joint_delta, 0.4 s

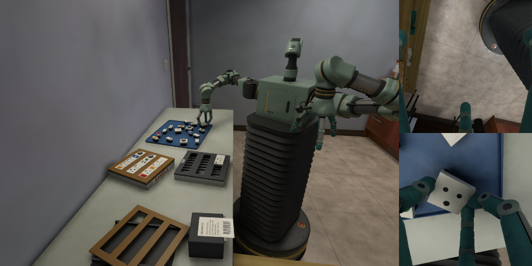R joints 87 126 -99 134 -126 97 -9, 125 -523 46, 0 0 -100, -98 21 0, 29, tips 0 -48 147, 6 7 145, -6 7 145. L joints 117 58 -82 120 -114 139 -75, 356 278 295, 0 0 -100, 0 -100 0, 142, tips 0 82 147, 71 -41 147, -71 -41 147. Torso joints 324. Base. Camera 1165 514 658, -62 -66 -43, -72 69 -1

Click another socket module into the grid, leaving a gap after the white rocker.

R503389622487521628635485t500522496i489489491m511488492 L498500500500499498501500 T501 B500500500
